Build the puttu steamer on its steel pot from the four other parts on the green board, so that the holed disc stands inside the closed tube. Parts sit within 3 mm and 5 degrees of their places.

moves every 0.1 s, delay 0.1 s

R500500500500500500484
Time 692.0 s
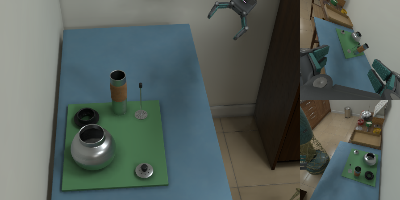C546 R568755588435551444424459551112e631640539

R495500498499501501500
R486500495498502502500
R473500492497504503500e493505498
R462500489495507504500e490507496
R454501487493510505500e489508496
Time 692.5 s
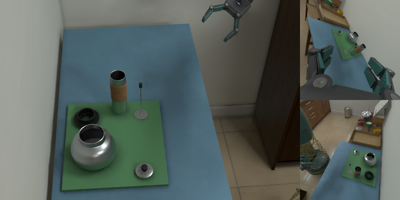C546 R560755586431546445428458556096e630641539

R450502486492513507500e488509496
R448503485492514507500e487510494
R447503483491514506500e488509499
R448504483490513505500e494503515
R448504484489513504500e493505515
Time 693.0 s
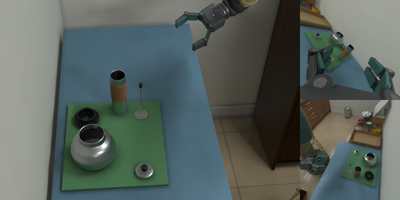C546 R532757578415530457448462576096e623646537

R448505485488513502500e487510504
R448506482488513500500e484513495
R448506481487512498500e485513494
R451507484486512496500e486513495
R454507487486511493500e489511497
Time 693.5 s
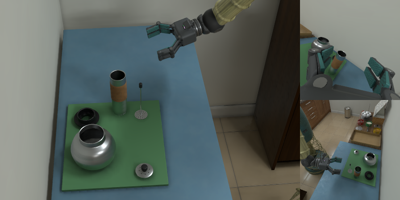C546 R504760570407522471467482593096e617651540

R455507486487510491500e490509499
R458507486488510490500
R460507487488510488500
R463508489489508487500
R464508490490508486500
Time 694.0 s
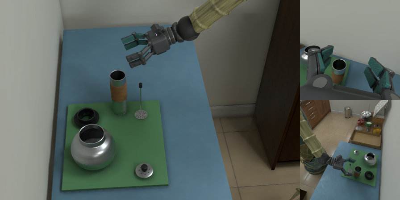C546 R483764563407531481482507598096e611656542

R465509490490508485500
R467509489491508485500
R470509490492507485500
R472510490494506485500
R472510491495506485500
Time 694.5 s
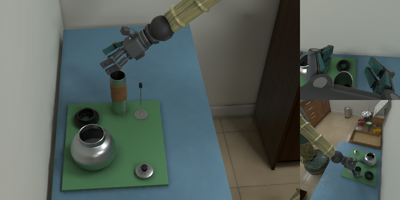C546 R463770557417555486503528596096e606662558

R471511490495507485500
R471512491495508485500
R471515490496508484500
R472519487498508484500
R474526485500508484500
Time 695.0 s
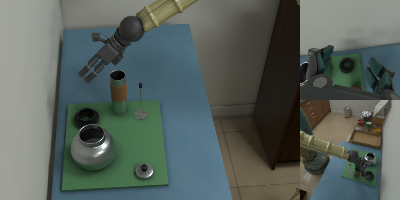C546 R449776553433574491523532592096e595686586

R479532483503509485500
R485540483507510487500
R492542482511509491500
R501540485513507497500
R506534490514505501500
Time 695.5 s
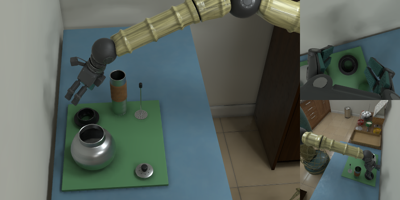C546 R439795545455589507545516588096e579711566

R507525495512502504500
R505517497509500504500
R503511499507500503500
R502506500504500502500
R501502499
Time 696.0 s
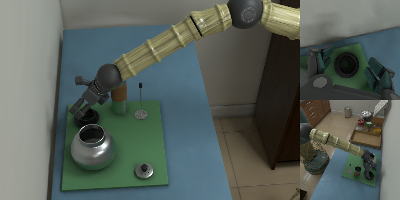C546 R442808542452584526548500588096e578712553

hold
hold
hold
hold
R500507501
R500514501
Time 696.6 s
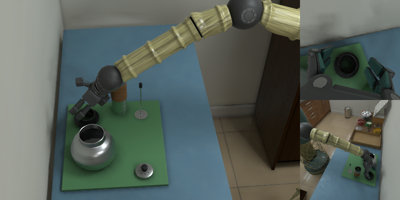C546 R442808542451583526548500588096e578712552

R499518501
R498517501500500500488
R498513501
R499508501
R500503500
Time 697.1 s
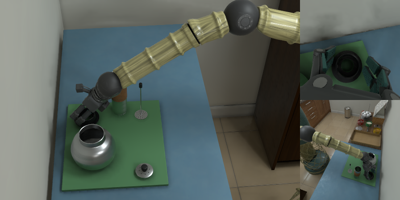C546 R441817543451583526548500588084e576718552

R500500500
hold
R500500500500500500476
hold
hold
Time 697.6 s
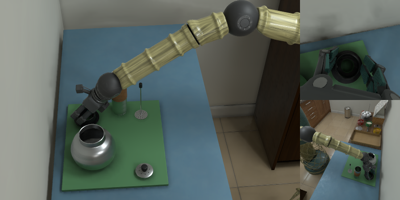C546 R441818543451583526548500588073e576719552

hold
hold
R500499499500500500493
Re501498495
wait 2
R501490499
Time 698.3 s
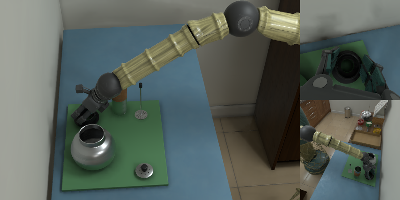C546 R441818543451583526548500588066e576718550

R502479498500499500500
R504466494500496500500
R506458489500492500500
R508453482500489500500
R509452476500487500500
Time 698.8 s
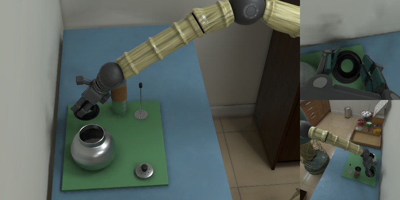C546 R443802539449583522540500591066e579708553

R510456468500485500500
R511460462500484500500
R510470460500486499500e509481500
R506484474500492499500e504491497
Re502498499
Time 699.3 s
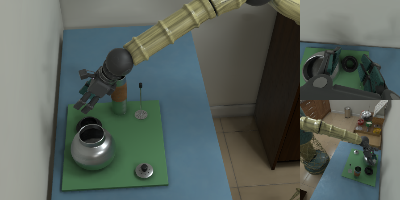C546 R448781521445583509516500599059e585692556

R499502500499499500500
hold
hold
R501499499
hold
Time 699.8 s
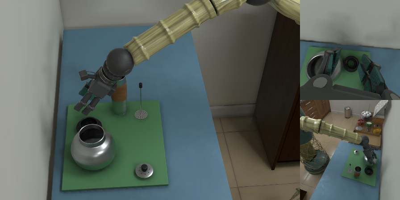C546 R448781520445583508514500599059e585692556

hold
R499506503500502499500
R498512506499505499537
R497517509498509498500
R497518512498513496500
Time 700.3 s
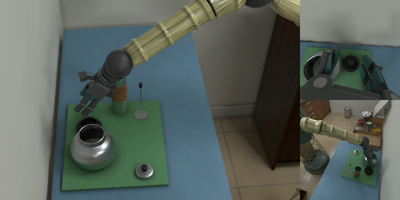C546 R447785522446584510520501598073e585694555

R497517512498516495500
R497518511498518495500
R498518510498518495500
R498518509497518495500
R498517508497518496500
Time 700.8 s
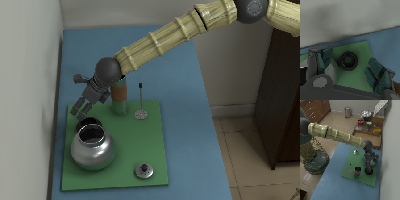C546 R446795528459589520549502587096e580705550

R499519506498518496500
R499520504498516496500
R499519504498515496500
R499517503498513496500
R499516502499510497500
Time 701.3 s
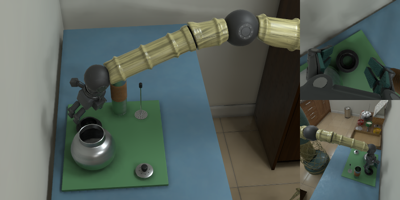C546 R445804531473593526572502570096e575722544

R499513501500505499500
R500510500500502500500
R500504501500501500500
hold
hold
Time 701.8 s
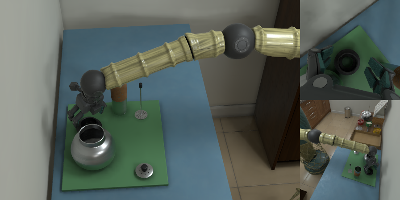C546 R445810532478594527578500562096e573733540

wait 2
R500500500
R500501500
R500507500
R499512501
R499515502
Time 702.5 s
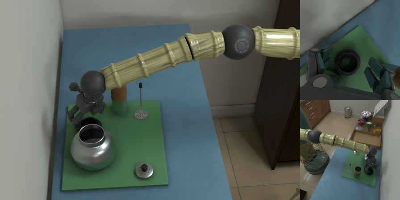C546 R445812532478594527578500562096e573734540

R499514502500500500488
R500511501
R500507500
R499503500
R500501500
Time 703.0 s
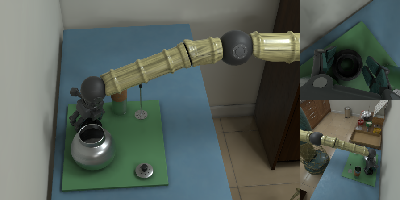C546 R444818533478594527578500562084e573739540

hold
R500499500500500500476
hold
hold
hold
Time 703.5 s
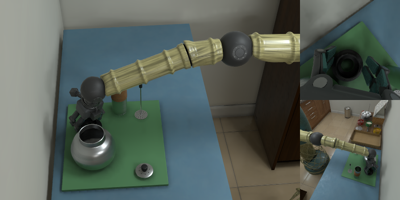C546 R444819533478594527578500562084e573740539

R501500500
hold
hold
hold
R500500500500500500492
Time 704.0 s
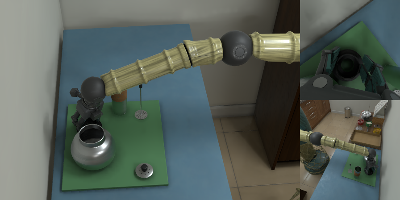C546 R444819533478594527578500562066e573740540

hold
hold
R499492503
R498483506500498500500
R495471508500494500500
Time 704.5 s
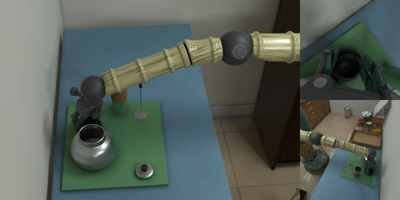C546 R444817534478594527578500562066e573739540

R492463508500490500500
R489457504500486500500
R488455497500483500500
R491458488500482500500
R495463478500481500500
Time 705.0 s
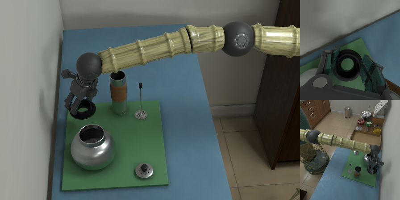C546 R439796535473594521561500579066e573732542

R501469470500481500500e506472497
R506475466500481500500e508465500
R512481463500481500500
R515486460499481500500
R517491460499483500500
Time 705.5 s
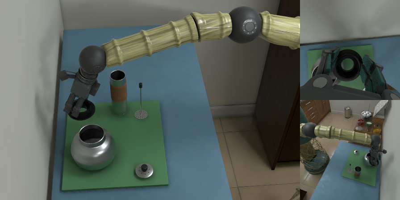C546 R440783520467594512532500595066e576718541

R519496461499485500500
R517503466500489499500
R514507474500493499500
R508511484499496500500
R504509494
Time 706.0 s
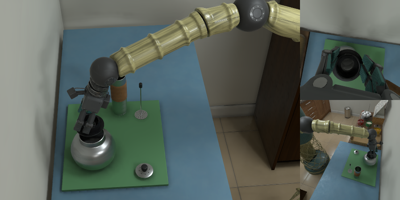C546 R449782500465594503508500600066e579707542

hold
hold
hold
R500500499
hold
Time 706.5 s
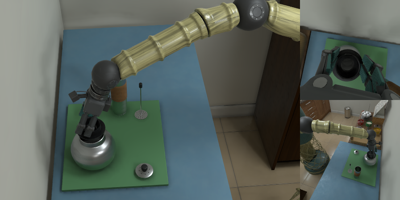C546 R450784499465594502507501600066e579706543

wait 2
R501500500
R501502500
R500504500
R500505500
R500505500
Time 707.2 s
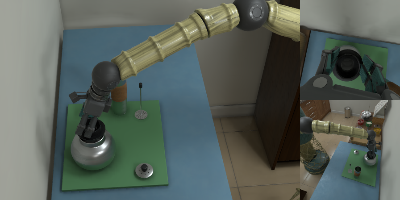C546 R450785499465594502507501600066e579707543

R501504500
R501504500
R500504500
R500505499
R500505499e500500495
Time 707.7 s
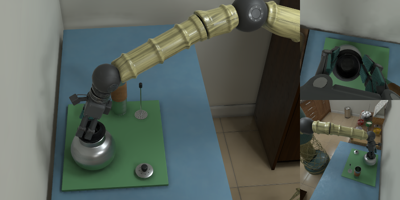C546 R450788499465594502507501600066e579708543

R501505500e499500495
R501503500501500500500e499502498
R500503500e499503500
hold
R500501501500500500518
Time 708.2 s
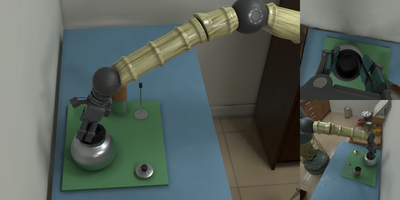C546 R450790499465594502507500600066e579709542

hold
hold
hold
hold
hold
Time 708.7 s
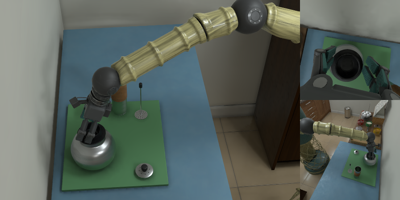C546 R450791499465594502507500600084e579709542

hold
R502492500
R504483502
R509475510500500501500
R513473520
R519474532500499502500
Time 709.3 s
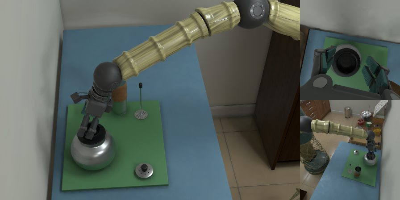C546 R451786500465594502507500600084e580703545

R522479538500499504500e522456537
R524483541500499504500e524458537
R525486542500499504512e525463537
R525490544500499504500e526467537
R525493543500499504500
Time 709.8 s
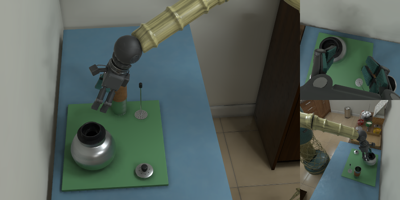C546 R463774520458591502505500600086e592681564

R525495544500499504500
R525497542500499503500
R522500539500500503500
R519502535501500502500e519485520
R515504528501500501500e514490515
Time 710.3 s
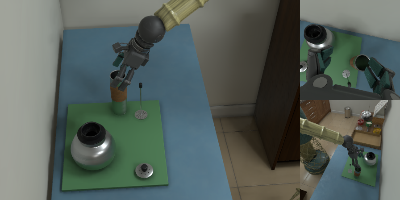C546 R476772541451587501503501600096e606668582

R511505521500500501500e509495512
R506506515
R502506508
hold
R500502500
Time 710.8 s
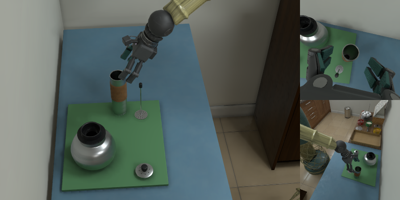C546 R482775554449586501503501600096e611665587

hold
hold
hold
hold
hold
hold
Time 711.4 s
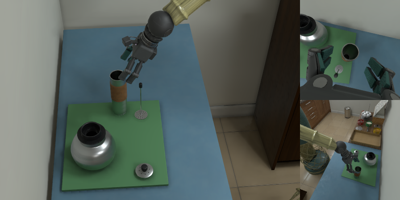C546 R482775554449586501504501600096e611666587

R497506499
R494514499
R490523499
R487526500
R488527500
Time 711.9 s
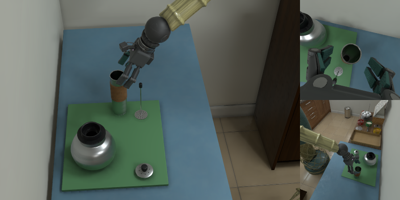C546 R479782554449586501504501600096e607669586

R490524500
R492519500
R493515499500500500480e491509494
R495510499
R497507499
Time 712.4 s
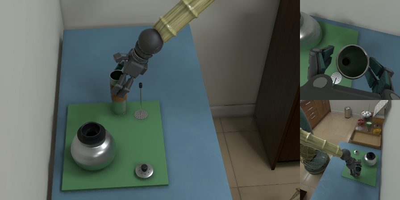C546 R474794554449586501504501600086e600677584

hold
hold
R501499500500500500476
hold
hold
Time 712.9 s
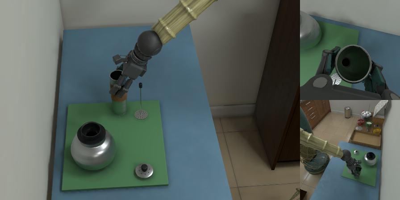C546 R473795554449586501504501600060e599678584

hold
hold
R500500499501500500492
hold
hold
hold
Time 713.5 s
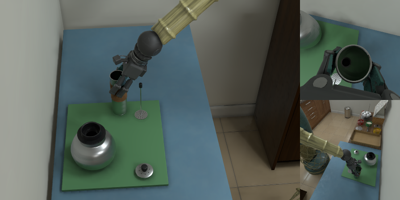C546 R473795554449586502504500600060e599678583

R499491499
R499480497500499500500
R497466490
R495458484500498501500
R492454477500498501500
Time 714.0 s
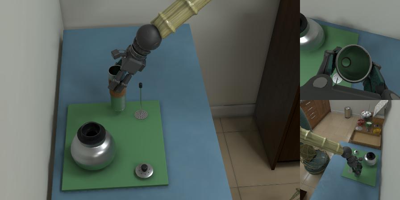C546 R472785551449586501502500600059e601676584

R490455471500497500500e503492491
R488459465500497500500e499495485
R487462461499497500500e496498482
R486467458500496500500e493501478
R485470456500496501500e491504475
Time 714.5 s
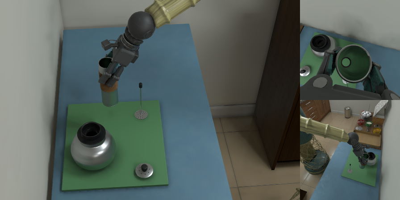C546 R466763534450586498497500600059e601673579

R484476453500497501500e488508471
R483479452500497501500e486511468
R484486454500497501500e486512467
R485492456499497501500e486514468
R487499464
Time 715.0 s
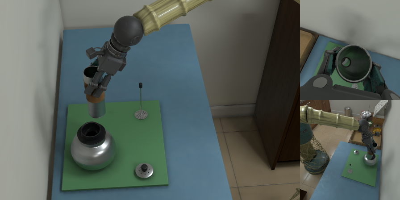C546 R457752509450586495491500600059e594678563

R491504472
R495506483
R498506491
R499503497
hold
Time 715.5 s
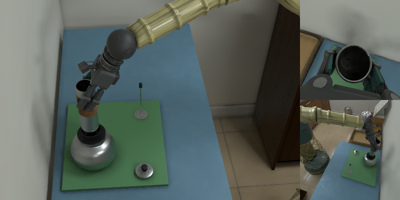C546 R453754499449586494490501599059e590684553

hold
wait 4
R501501500
R501503501
R501504501
R501504500
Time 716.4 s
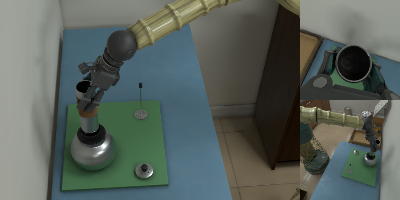C546 R453755498449586494490501599059e590684553

R501504500
R501504499
R501504500
R501505500
R501504500
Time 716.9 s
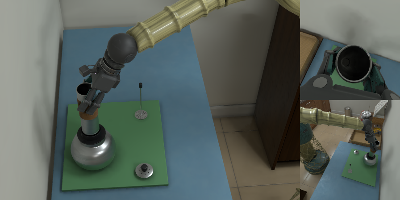C546 R453758499449586494490501599059e589685553

R501504499
R500505500
R500505500
R501504500
R501504500
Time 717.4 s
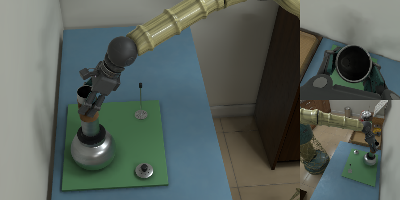C546 R453761499449586494490501599059e589686553

R500503500
R500503500
R500502499
R501501499500500500525
hold
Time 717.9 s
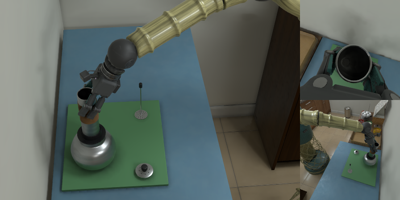C546 R453763499449586494490501599059e588686553

hold
hold
hold
hold
hold
R503491501
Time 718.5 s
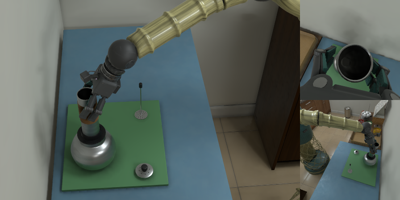C546 R453764499449586494490501599084e588686553

R507483502
R516480504
R525485507e518471510
R534493515500501502500e526463516
R540502525500502503500e530462521
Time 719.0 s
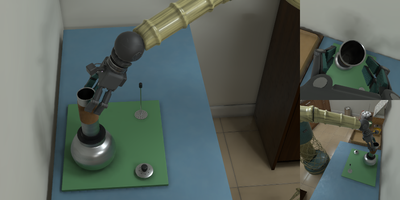C546 R460757500449586494490501599084e594678556

R540508532500502503500e530465520
R536511537500503503500
R532515539500503503500
R529516541500503503460
R527517544500503503460
